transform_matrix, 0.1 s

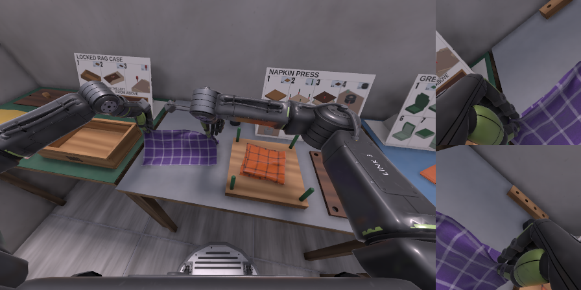R 521 36 110, 0 0 -100, 99 -13 0, 0, tips 15 36 126, 22 49 125, 4 47 125, -12 47 122, -28 49 109. L 546 279 111, 0 -1 -100, -99 11 0, 0, tips 16 -32 123, 21 -46 124, 4 -45 125, -13 -47 122, -27 -49 109. Base. Head 0 48. Camera 102 2 504, 67 0 -74, 0 -100 0
right matrix: 0.130 0.991 0.003 0.521 0.991 -0.130 -0.004 0.036 -0.004 0.003 -1.000 0.110; gripper: 0.000; thumb: 0.015 0.036 0.126; index: 0.022 0.049 0.125; middle: 0.004 0.047 0.125; ring: -0.012 0.047 0.122; little: -0.028 0.049 0.109
left matrix: -0.109 -0.994 0.002 0.546 -0.994 0.109 -0.006 0.279 0.005 -0.003 -1.000 0.111; gripper: 0.000; thumb: 0.016 -0.032 0.123; index: 0.021 -0.046 0.124; middle: 0.004 -0.045 0.125; ring: -0.013 -0.047 0.122; little: -0.027 -0.049 0.109
base: 0.000 0.000 0.000
head: 0.002 0.836

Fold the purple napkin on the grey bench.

right matrix: 0.143 0.990 0.002 0.548 0.990 -0.143 -0.005 0.030 -0.005 0.002 -1.000 0.139; thumb: 0.017 0.053 0.120; index: 0.020 0.041 0.122; middle: 0.005 0.044 0.124; little: -0.028 0.050 0.109
left matrix: -0.123 -0.992 0.003 0.576 -0.992 0.123 -0.004 0.272 0.004 -0.003 -1.000 0.141; thumb: 0.016 -0.040 0.121; index: 0.020 -0.041 0.122; middle: 0.004 -0.044 0.124; little: -0.028 -0.050 0.109
